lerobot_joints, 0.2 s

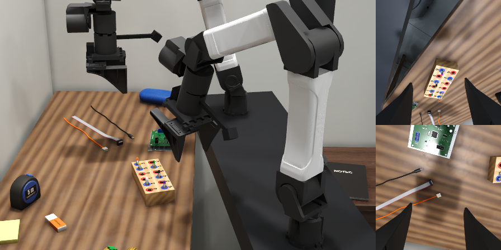R joints -4 15 94 70 89 -3, 359 -319 188, 1 1 -100, 1 100 1, 75. L joints 55 0 116 45 89 -3, 233 47 165, 17 -28 -94, 85 52 0, 75. Camera 421 1232 784, -13 -90 -42, -99 15 0
{"right_j1.pos": -3.5, "right_j2.pos": 15.1, "right_j3.pos": 93.6, "right_j4.pos": 70.4, "right_j5.pos": 89.5, "right_j6.pos": -2.7, "right_grip.pos": 100, "left_j1.pos": 55.4, "left_j2.pos": 0.1, "left_j3.pos": 116.0, "left_j4.pos": 44.6, "left_j5.pos": 89.1, "left_j6.pos": -3.1, "left_grip.pos": 100}

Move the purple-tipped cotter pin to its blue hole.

{"right_j1.pos": -3.5, "right_j2.pos": 15.1, "right_j3.pos": 93.6, "right_j4.pos": 70.4, "right_j5.pos": 89.5, "right_j6.pos": -2.7, "right_grip.pos": 100, "left_j1.pos": 55.7, "left_j2.pos": -4.8, "left_j3.pos": 119.5, "left_j4.pos": 45.9, "left_j5.pos": 89.3, "left_j6.pos": -2.9, "left_grip.pos": 100}
